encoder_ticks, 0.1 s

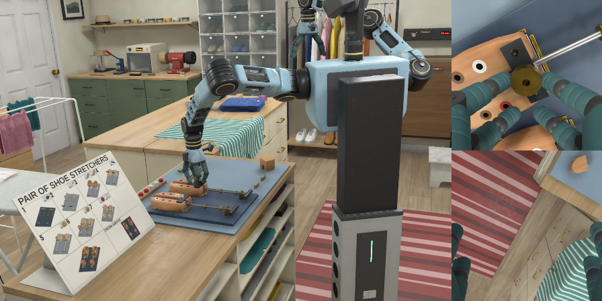R joints 134 -13 -120 35 147 -105 -45, 469 62 1375, 0 0 -100, 0 100 0, 112, tips 19 -66 131, 19 66 131, -19 66 131, -19 -66 131. L joints 61 129 -105 113 -87 49 -165, 128 587 963, 0 0 -100, -82 -57 0, 23, tips 19 19 131, 19 -20 131, -19 -14 130, -19 15 130. Torso joints 828. Base. Camera -1503 590 1605, 95 -7 -31, -9 -99 -5
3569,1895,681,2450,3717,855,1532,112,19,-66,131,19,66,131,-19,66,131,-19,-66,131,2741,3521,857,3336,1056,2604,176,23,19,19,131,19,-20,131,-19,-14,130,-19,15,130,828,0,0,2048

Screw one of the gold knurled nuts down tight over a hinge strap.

3570,1895,681,2451,3717,855,1532,112,19,-66,131,19,66,131,-19,66,131,-19,-66,131,2741,3522,857,3338,1052,2604,162,8,19,16,130,19,-15,129,-19,-15,130,-19,15,129,828,0,0,2048
